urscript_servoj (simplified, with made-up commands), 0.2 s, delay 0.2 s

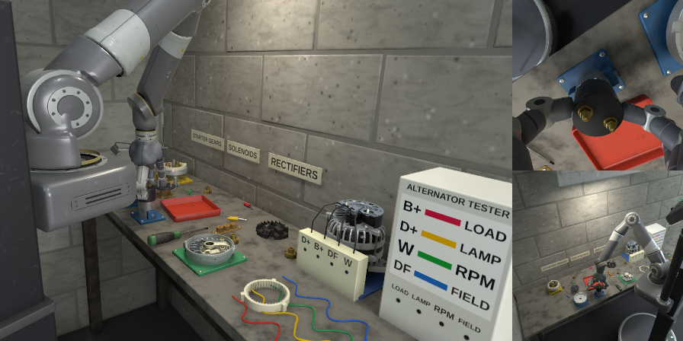R joints 15 45 50 125 -74 40 36, 453 226 87, 6 8 -100, 81 58 9, 48, tips 0 -37 162, 30 94 176, 0 34 161, -30 94 176. Torso joints 833. Base. Camera -317 -646 472, 82 51 -26, 53 -84 5
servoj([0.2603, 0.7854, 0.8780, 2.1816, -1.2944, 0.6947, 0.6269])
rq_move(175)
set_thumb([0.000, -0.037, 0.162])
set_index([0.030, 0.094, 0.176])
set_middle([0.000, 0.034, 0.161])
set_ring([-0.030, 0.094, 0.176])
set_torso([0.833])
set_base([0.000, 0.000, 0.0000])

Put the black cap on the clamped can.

servoj([0.2263, 0.8115, 0.8349, 2.1745, -1.3311, 0.6666, 0.6704])
rq_move(201)
set_thumb([0.000, -0.020, 0.155])
set_middle([0.000, 0.011, 0.152])
set_base([0.000, 0.000, -0.0001])
